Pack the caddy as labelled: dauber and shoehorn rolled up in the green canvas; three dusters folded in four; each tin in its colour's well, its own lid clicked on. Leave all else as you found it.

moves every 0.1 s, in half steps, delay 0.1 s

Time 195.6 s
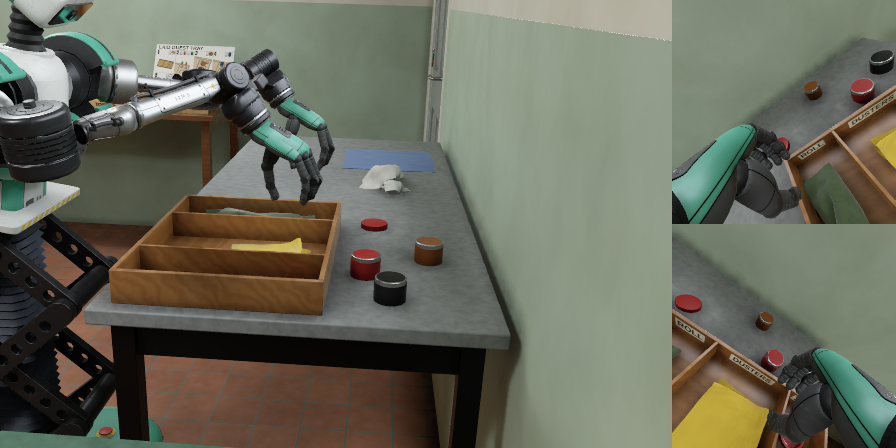C519 R485588542500600506600501493038t515520624i521573625m504573625r487574622l472575609e405552477 L489587602500600494400500507038t515480625i521427626m504427626r488426622l473424609e419560677

hold
R500500500500500500500
hold
hold
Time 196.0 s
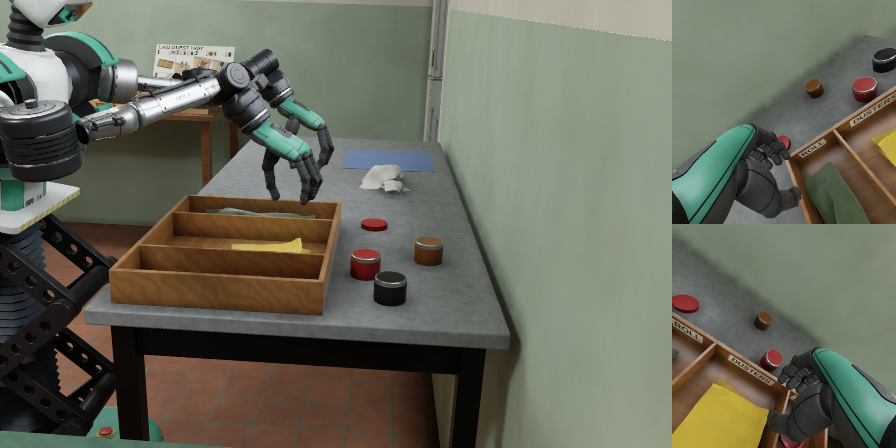C519 R485588542500600505600500493038t515520624i521573625m504573625r487574622l472575609e405552477 L489587602499600495400500506038t515480625i521427626m504427626r488426622l473424609e419560677

B500503500
B500507500
B501512500
B501517500
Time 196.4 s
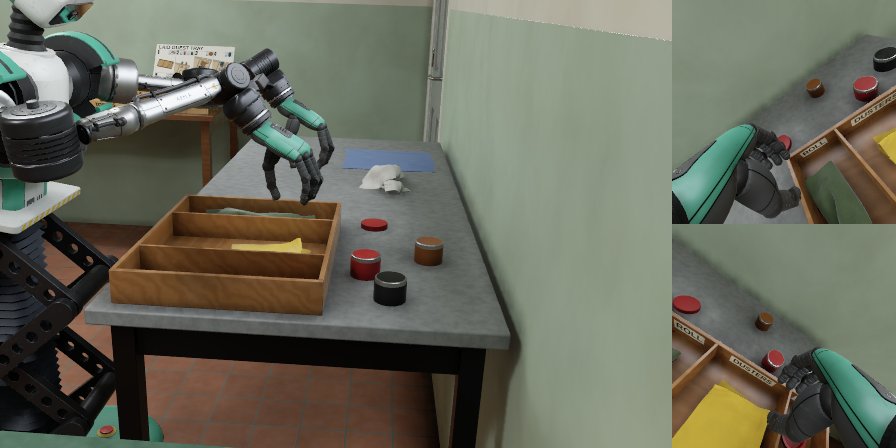C519 R485588544500600506600500493038t515520624i521573625m504573625r487574622l472575609e405552479 L489587604499600495400500507038t515480625i521427626m504427626r488426622l473424609e419560680

B501523500
B501528500
B501532500
B501536499
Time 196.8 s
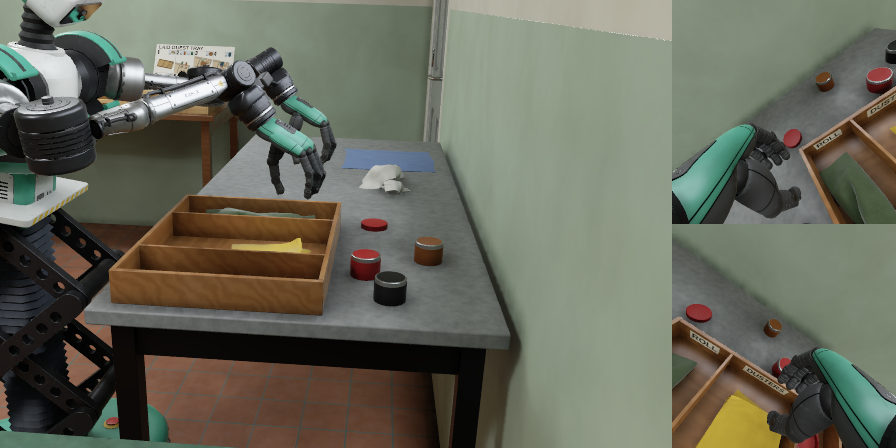C519 R486588556500600506600500493038t515520624i521573625m504573625r487574622l472575609e406552491 L490587616499600495400500507038t515480625i521427626m504427626r488426622l473424609e420560691

B502541499
B502545500
B502549500
B502552500
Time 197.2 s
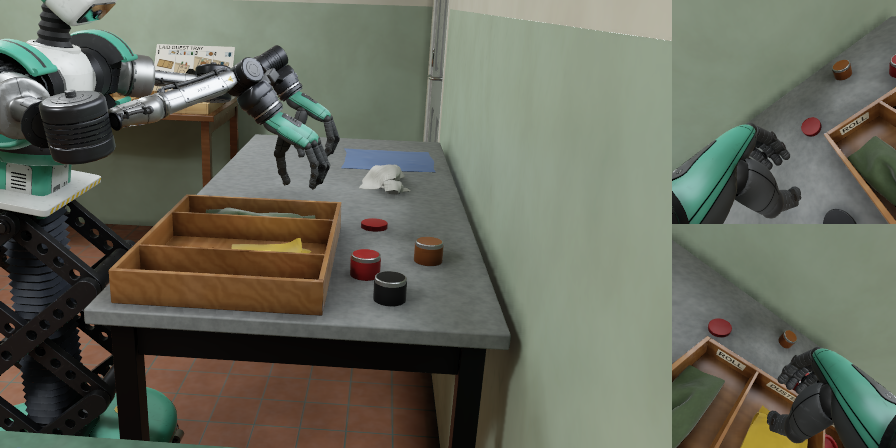C519 R488589575500600506600500493038t515520624i521573625m504573625r487574622l472575609e408552509 L492588635499600495400500507038t515480625i521427626m504427626r488426622l473424609e422560710

B502556500
R498498501 B502559500
B502562499
B503564499
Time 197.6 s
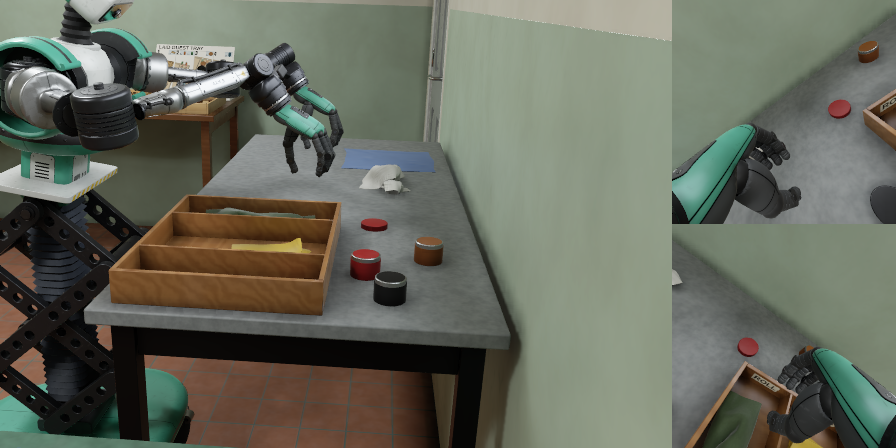C519 R490588599500600506600500492038t515520624i521573625m504573625r487574622l472575609e410552534 L494587660499600495400500507038t515480625i521427626m504427626r488426622l473424609e425560735

B503566500
B503567500
B502569499
B503570499
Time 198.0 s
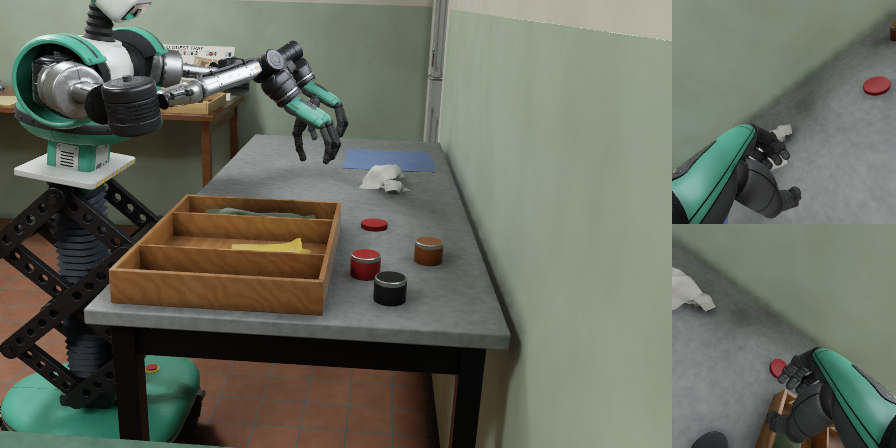C519 R493588632500600506600500492038t515520624i521573625m504573625r487574622l472575609e413552563 L498588692499600495400500507038t515480625i521427626m504427626r488426622l473424609e428560763

B503571500
B503571500
B502571499
B503570499
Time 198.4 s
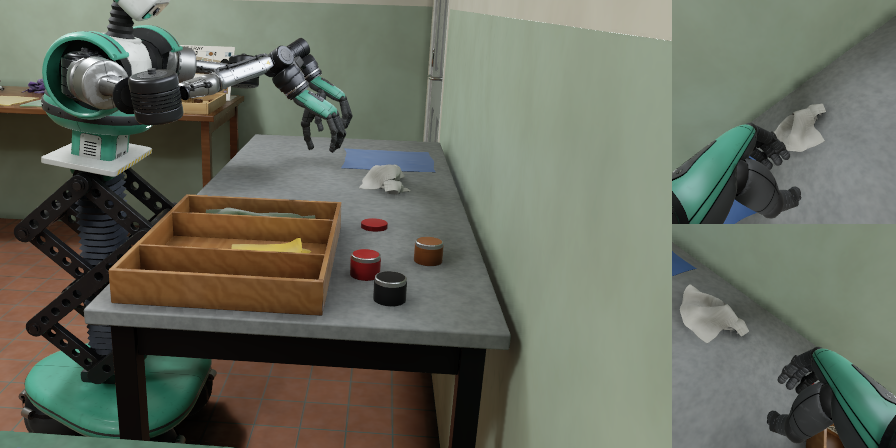C519 R497588662500600505600500492038t515520624i521573625m504573625r487574622l472575609e416552593 L501588722499600495400499507038t515480625i521427626m504427626r488426622l473424609e431560793

B503569500
B503568500
B502567500
B502565499
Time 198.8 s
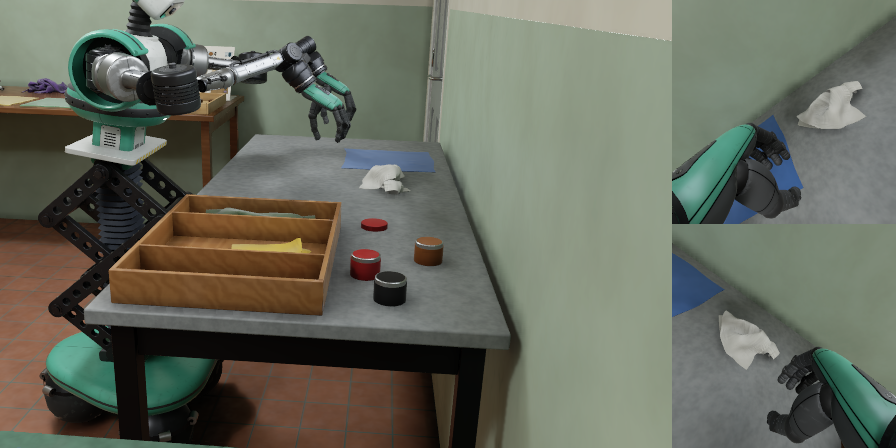C519 R499588687500600505600500492038t515520624i521573625m504573625r487574622l472575609e419552622 L504588747499600495400500507038t515480625i521427626m504427626r488426622l473424609e434560823

B502562499
B503559500
B502557500
B502554500
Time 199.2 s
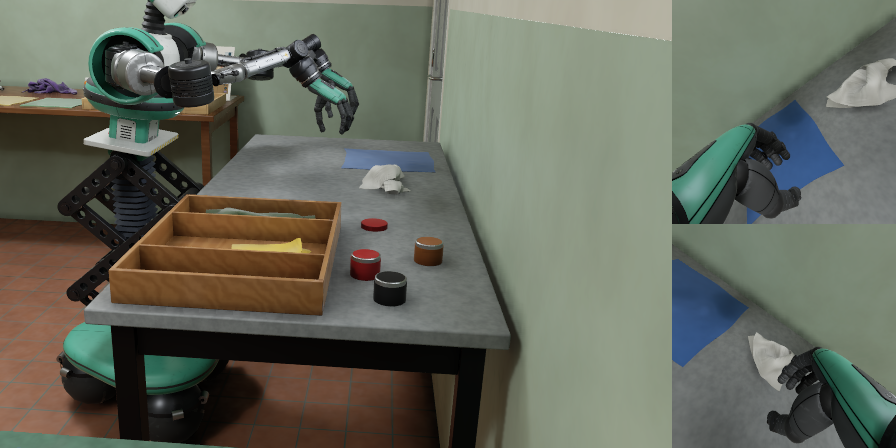C519 R502588713500600505600500492038t515520624i521573625m504573625r487574622l472575609e421552648 L506587773499600495400500507038t515480625i521427626m504427626r488426622l473424609e437560848

B502550499
B502545500
B502541500
B501538500
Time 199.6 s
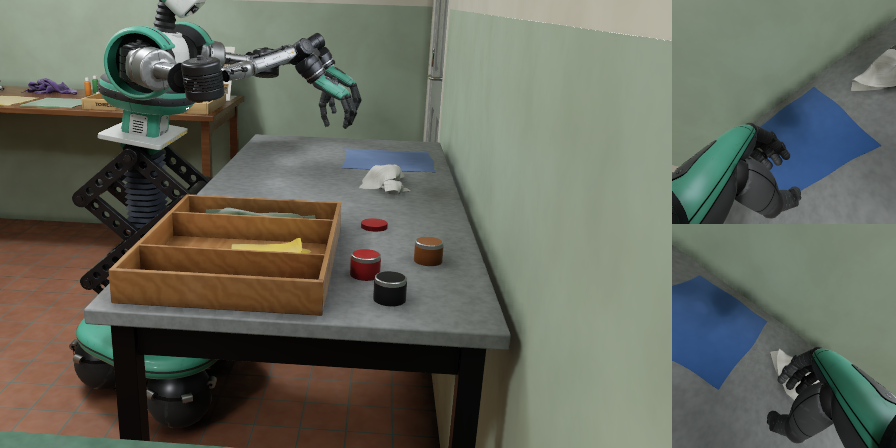C519 R504588733500600505600500492038t515520624i521573625m504573625r487574622l472575609e423552668 L508587793499600495400500507038t515480625i521427626m504427626r488426622l473424609e439560868

B501533499
B501528500
L499498498 B501524500
B501519500
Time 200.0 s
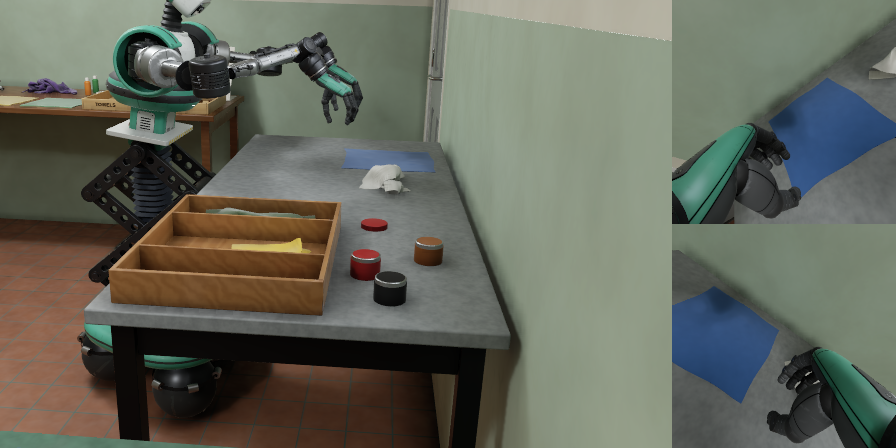C519 R505588745500600505600500492038t515520624i521573625m504573625r487574622l472575609e425552680 L510587806499600495400500507038t515480625i521427626m504427626r488426622l473424609e440560881

B501513500
B500508500
hold
hold
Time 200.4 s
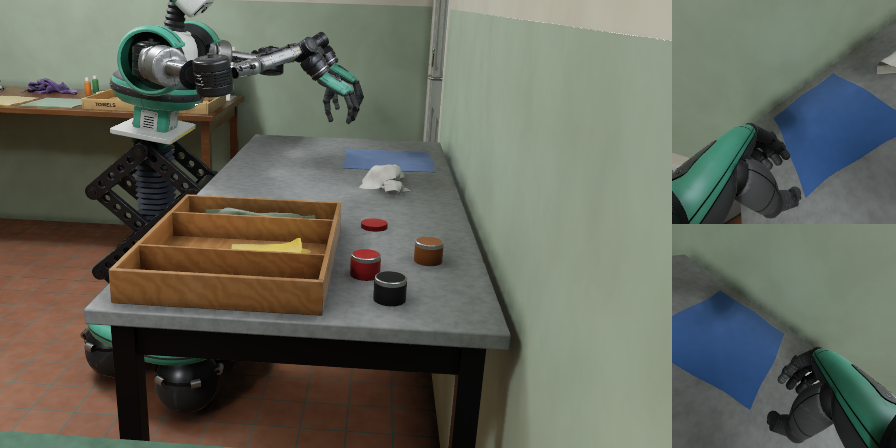C519 R505588749500600505600500492038t515520624i521573625m504573625r487574622l472575609e425552684 L510588809499600495400500508038t515480625i521427626m504427626r488426622l473424609e441560885

hold
hold
hold
hold
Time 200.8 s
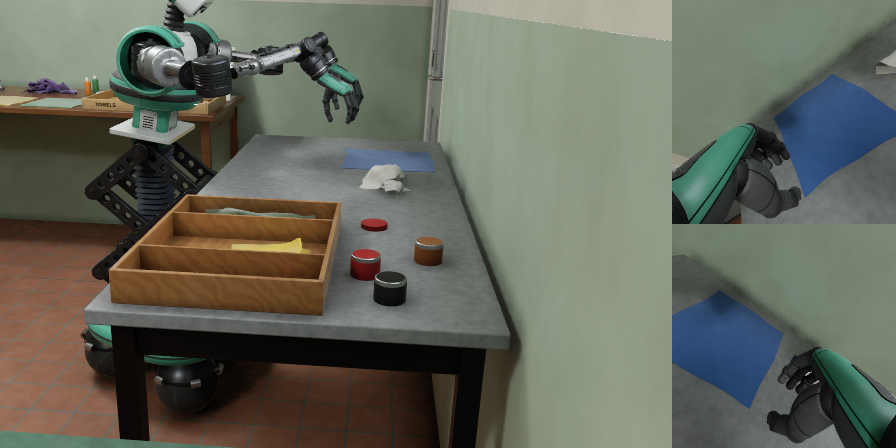C519 R505588749500600505600500492038t515520624i521573625m504573625r487574622l472575609e425552684 L510588809499600495400500508038t515480625i521427626m504427626r488426622l473424609e441560884

hold
hold
R514502502 L514502500
R532506504 L531508502
R552514507 L551514506
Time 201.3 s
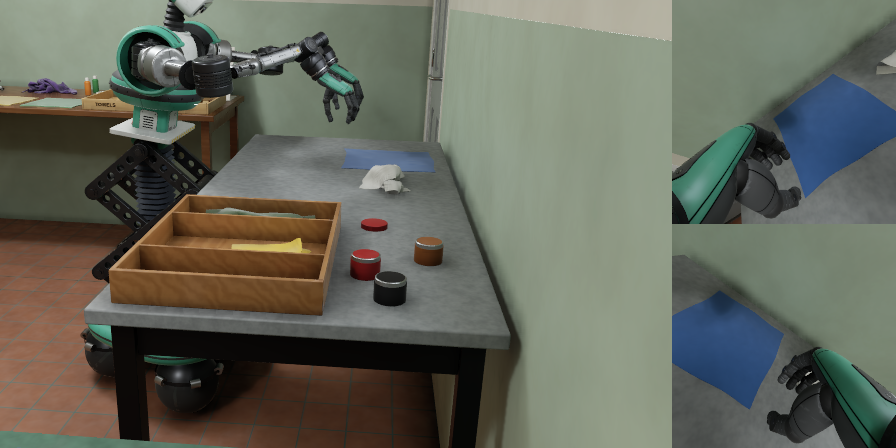C519 R507589749500600506600500492038t515520624i521573625m504573625r487574622l472575609e426553686 L512588809499600495400500508038t515480625i521427626m504427626r488426622l473424609e441560883

R565518508 L565518505
R570520509 L569520505
R571520506500500500500 L569522505
R569522508 L569524505
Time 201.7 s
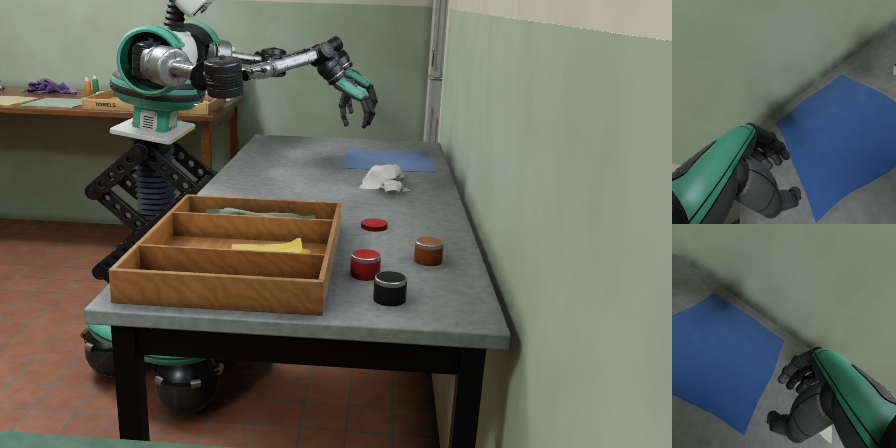C519 R521593751499600505600501492038t515520624i521573625m504573625r487574622l472575609e433554695 L525592810498600495400499508038t515480625i521427626m504427626r488426622l473424609e445561876

R568526506e529504551 L568528503
R567532504e527502552 L566534500
R563536502 L563538499500500500500
R558542498 L558546498
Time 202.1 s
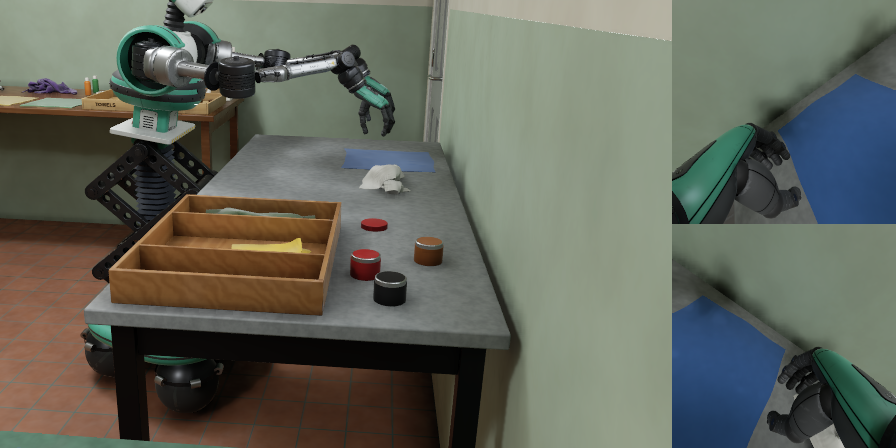C519 R535599752499600505600502492038t515520624i521573625m504573625r487574622l472575609e440555707 L540599811498600495400498508038t515480625i521427626m504427626r488426622l473424609e449562865

R550546499 L549548497
R536544499 L534546496
R522534499 L522534497
R509518499 L510518500
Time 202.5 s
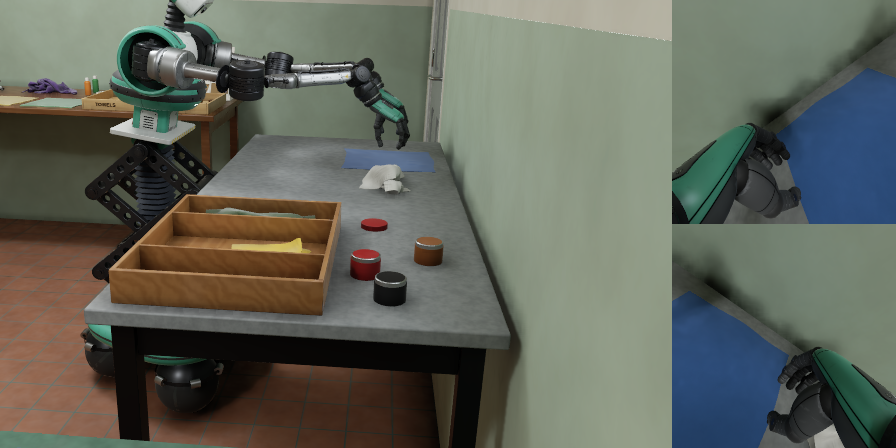C519 R544609751499600506600502492038t515520624i521573625m504573625r487574622l472575609e442559716 L549608810497600495400498508038t515480625i521427626m504427626r488426622l473424609e451563855

hold
R500498500
L499500498
hold
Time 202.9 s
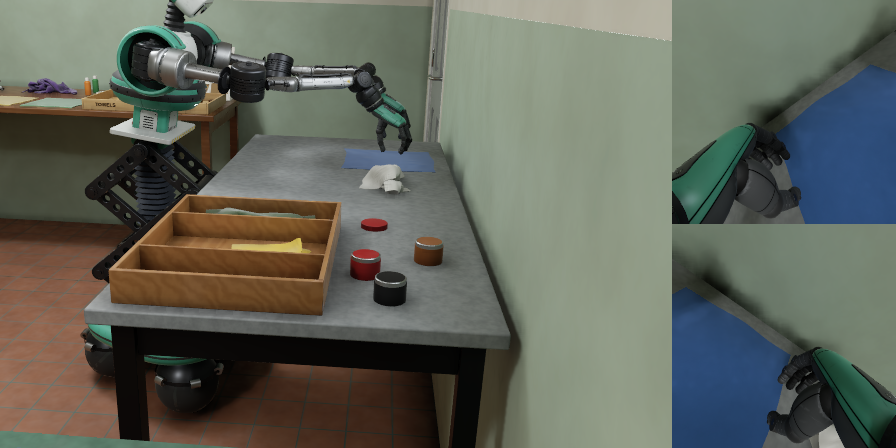C519 R545611751499600505600501492038t515520624i521573625m504573625r487574622l472575609e442559717 L550610810498600495400499508038t515480625i521427626m504427626r488426622l473424609e451564855

R500500500
R498506501 L498506501
R497514500 L496512501
R494522499 L494522502499500498500
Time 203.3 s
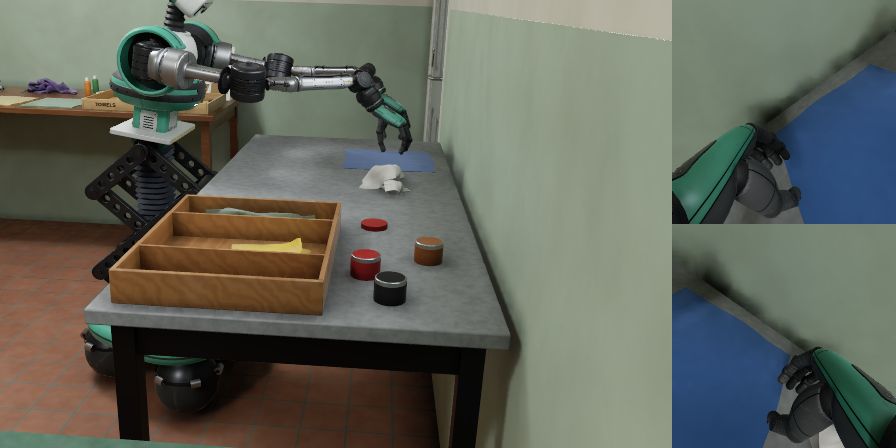C519 R545612751499600505600501492038t515520624i521573625m504573625r487574622l472575609e442560717 L549611810498600495400498508038t515480625i521427626m504427626r488426622l473424609e451564855

R494528499 L494528502e496508512
R493532500 L492532503
R493530500 L491528501
R494524499 L492524499
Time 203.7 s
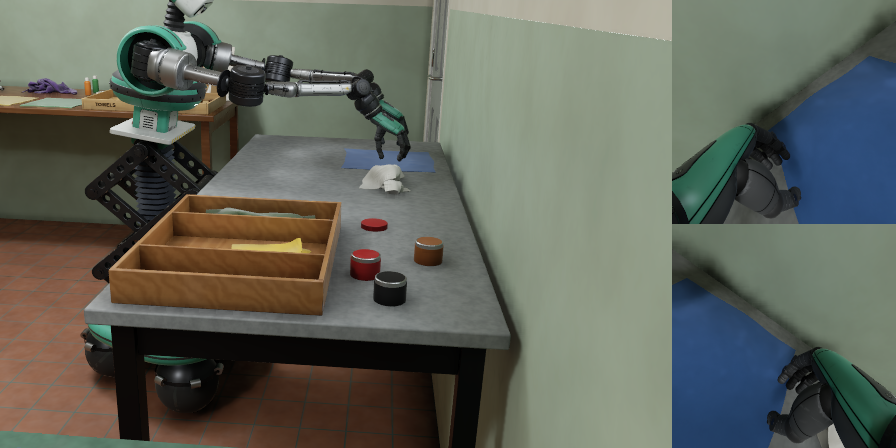C519 R544618751499600505600501492038t515520624i521573625m504573625r487574622l472575609e442563716 L548617810499600495400499508038t515480625i521427626m504427626r488426622l473424609e450567858

R496518498 L496516501498498501500
L498510501
R500502500500498500500 L498504501500500500500
hold
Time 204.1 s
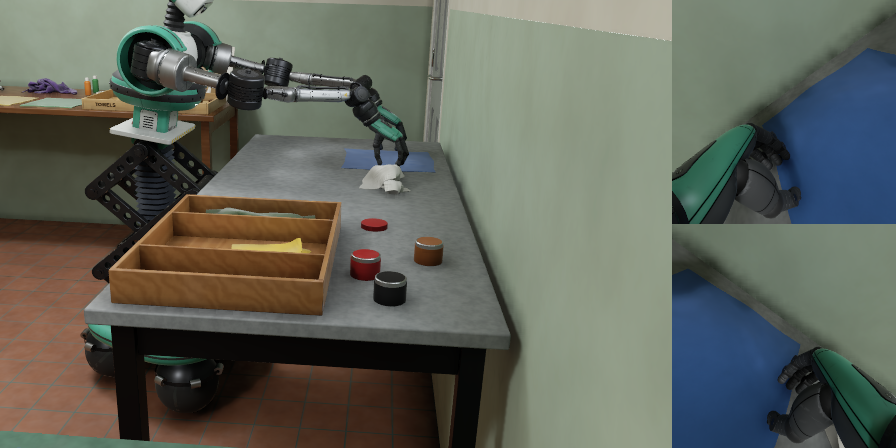C519 R543621751499600505600501492038t515520624i521573625m504573625r487574622l472575609e441564716 L547620810498600494400499507038t515480625i521427626m504427626r488426622l473424609e449568858

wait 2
R498500501 L500500500
R498502501 L500502500
R500504500 L499504498
R500504500 L499504498
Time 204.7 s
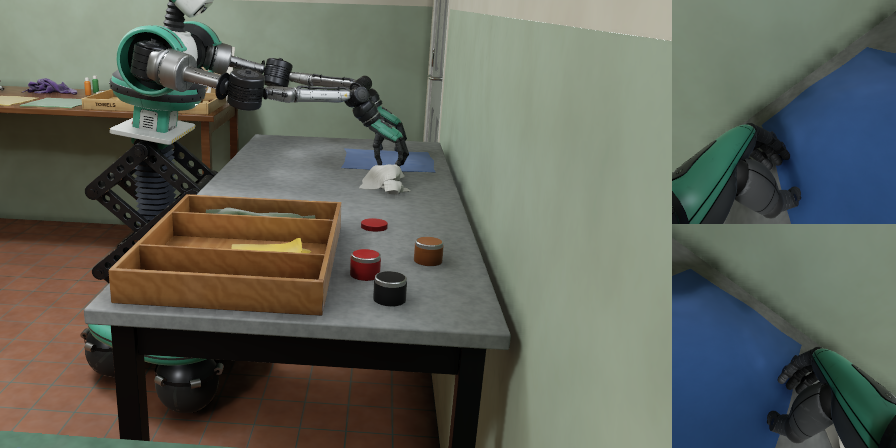C519 R543622751499600505600501493038t515520624i521573625m504573625r487574622l472575609e441564716 L547621810499600494400499508038t515480625i521427626m504427626r488426622l473424609e449568858

R500504500 L500504500
R500504500 L500506500
R500504500 Lm499499500
R498504501
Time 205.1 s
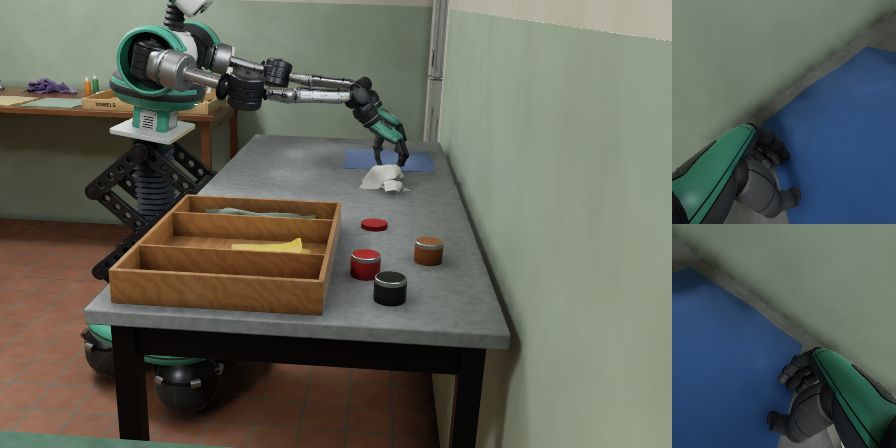C519 R543623751499600505600501493038t515520624i521573625m504573625r487574622l472575609e441565716 L547621810499600494400499508038t515480625i521427626m504427625r488426622l473424609e449569857

R500504500
R500506500 L498506501
R500506500
Rm500501500
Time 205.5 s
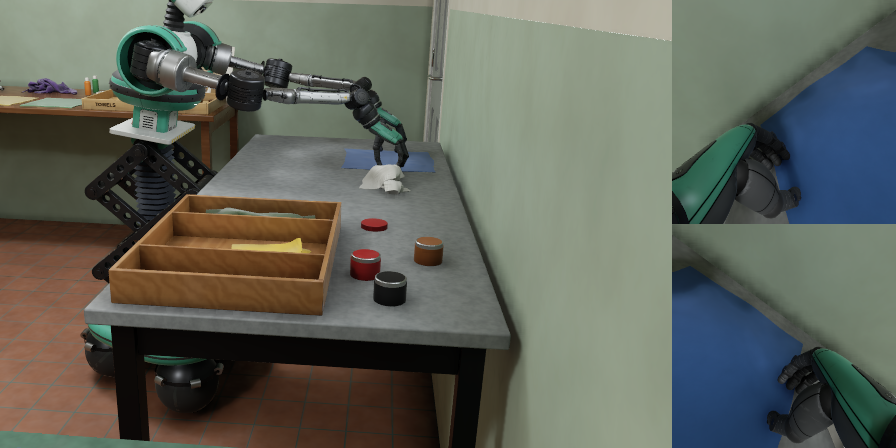C519 R543623751500600505600501493038t515520624i521573625m504573625r487574622l472575609e441565716 L547621810499600494400500508038t515480624i521427626m504427625r488426622l473424609e449569858

Lm500498501
hold
Rm500501501
hold
Rt500502500i500498500m500499501r500497500l500498500 Lt500497500i500503500m500501501r500503500l500503500
R500506500t500505500i500495500m500496500r500495500l500496500 Lt500495500i500505500m500504501r500505500l500505500
Rr500495500 Lt500495500i500505500r500505500
Rt500504500i500495500m500496500r500495500l500496500 Lt500495500i500506500m500504500r500505500l500505500
Rt500504500i500495500m500496500r500495500l500495500 Lt500495500i500506500m500505500r500505500l500505500
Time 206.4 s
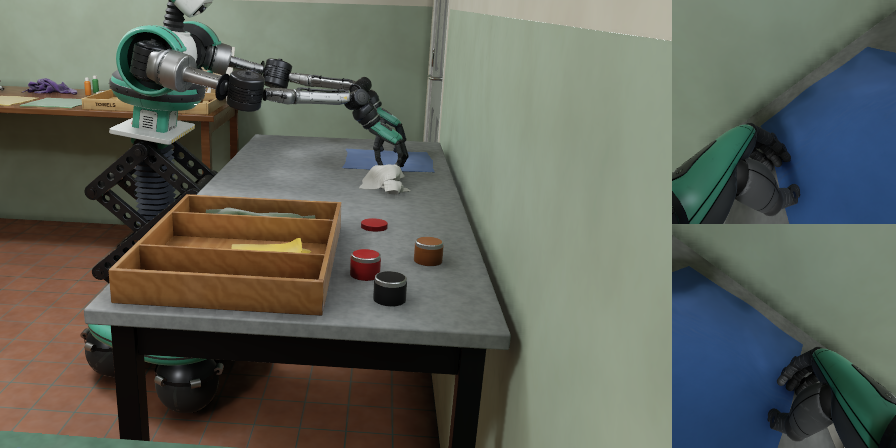C519 R543623751500600505600501493030t515524624i521568625m504569625r487568622l472571610e441565716 L547621810499600494400500508028t515475625i521432626m504431625r488432622l473430609e449569858

Ri500495500m500496501r500495500l500495500 Lt500495500i500506500r500505500l500505500
Rt500504500i500495500m500496501r500495500l500495500 Lt500495500i500506500m500504501r500505500l500505500
Rt500504500i500495500m500496500r500495500l500494500 Lt500495500i500506500m500504501r500505500l500505500
Rt500504500i500495500m500496500r500495500l500494500 Lt500495500i500506500m500504501r500505500l500505500
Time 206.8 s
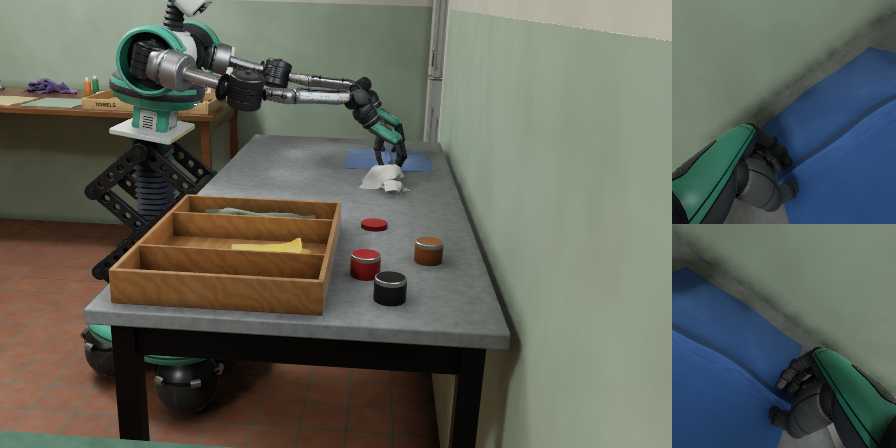C519 R543623751500600505600501493021t515527624i521563625m504564625r487563622l472566610e441565716 L547621810499600494400500508017t515470625i521439626m504436625r488437622l473435609e449569858

Rt500504500i500495500m500496500r500495500l500494500 Lt500495500i500506500m500504501r500505500l500505500
Rt500505500i500495500m500496501r500495500l500494500 Lt500495500i500506500m500504501r500505500l500505500
Rt500505500i500495500m500496501r500495500l500494500 Lt500494499i500507499m500505500r500505500l500505500
Rt499505500i500495500m500496501r500495500l501494500 Lt500494500i500507499m500505500r500505500l500505500
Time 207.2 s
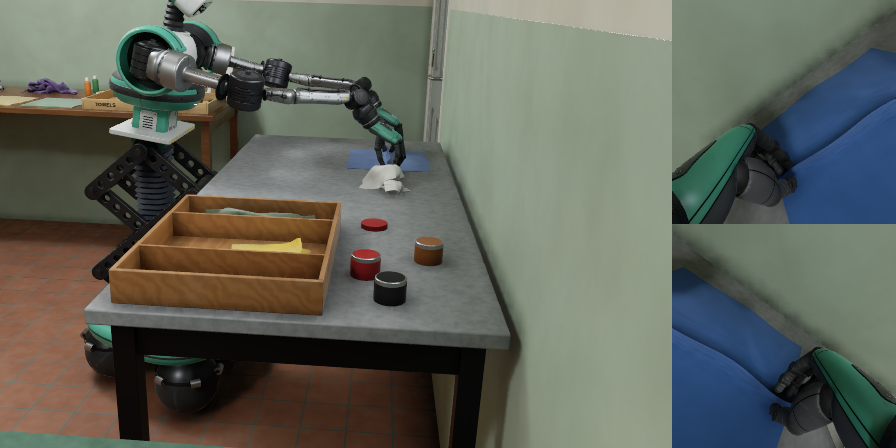C519 R543623751500600505600501493011t516532624i521556626m504559625r487556622l472558610e441565716 L547621810499600494400500508005t515464625i521446626m504443625r488444622l473442609e449569858

Rt499505500i500494500m500496500r500494500l501494500 Lt500495500i500506499m500504501r500506500l500505500
Rt500505500i500494499m500496500r500494500l500494499 Lt500498499i500506498m500504500r500506500l500505500
Rt500506500i500494499m500496501r500495500 L500508500t500499499i500503499m500505500r500505500l500505500
Rt500506499m500496500 Lm500506500l500504500
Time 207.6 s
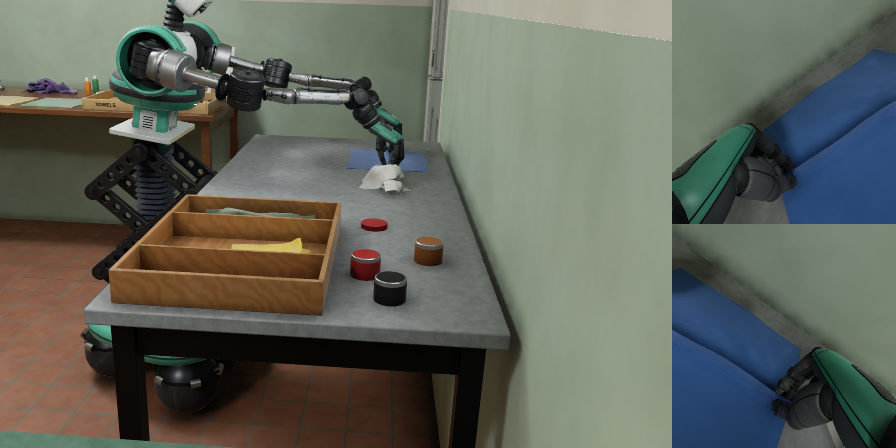C519 R543623751500600505600501493002t515536625i522551626m504554625r487549622l472550609e441565716 L547621810499600494400499508001t515464625i522448626m504447625r487451622l472448609e449569857

Rt500502499m500495500
Rm500495500 Lt500490497i499506498m500501499
Rt500504499i499497499m500497500 L498506501t501477492i498513495m500503497
Rt501517495i498492497m500498498 Lt503466485i498519492m501506496
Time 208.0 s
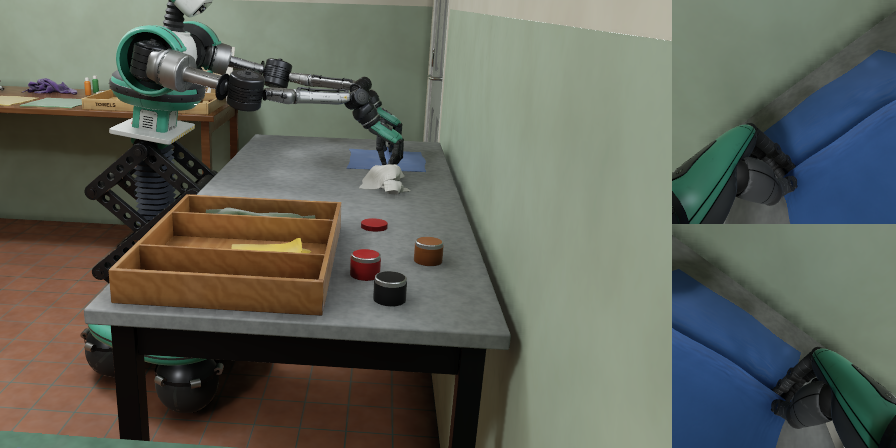C519 R543623751500600505600501493000t515534625i522551626m504549626r487547622l472549609e441565716 L547621810499600494400499508000t515465625i521449626m504451625r487453622l472451609e449569857

Rt503529489i498486494m500496496 L501506502t504465483i498519491m501507496
R499506498t504537483i498481491m500493495 Li499520491m501508496
hold
hold
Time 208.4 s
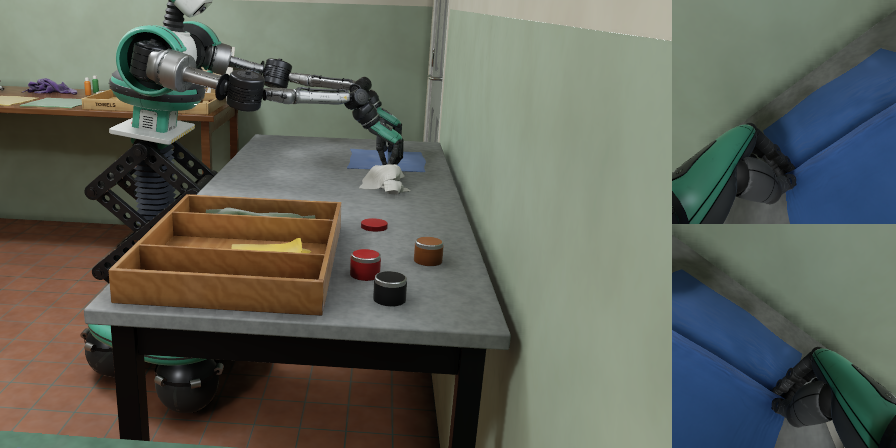C519 R543623751500600505600501493000t515538625i522551626m503551625r487547622l472549609e441565716 L547621810499600494400499508000t516463625i521449626m505451625r487453622l472451609e449569857

R502506499
Ri499480491
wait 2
Rt505535483m502491496
R500508497i499479491
L501508502
Rm501490496
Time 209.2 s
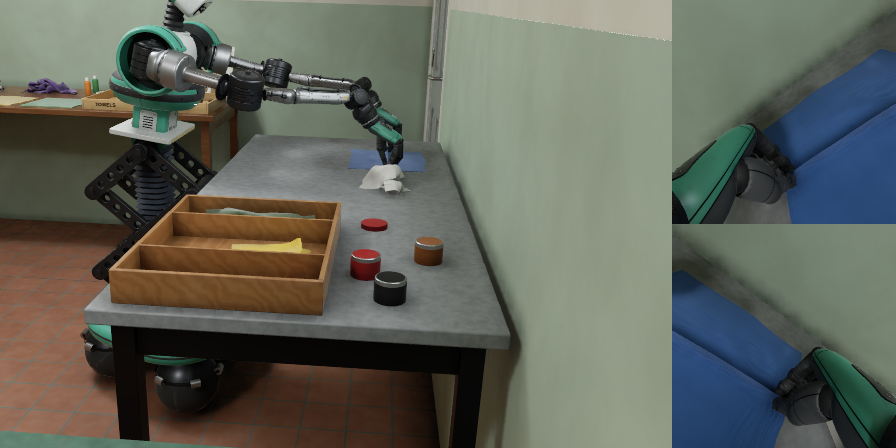C519 R543623751500600506600501493000t515538625i520550626m503551625r487547622l472549609e441565716 L547621810499600494400499508000t516463625i520449626m505451625r487453622l472451609e449569857

hold
hold
R502506499 L501506502
Rt504536482
hold
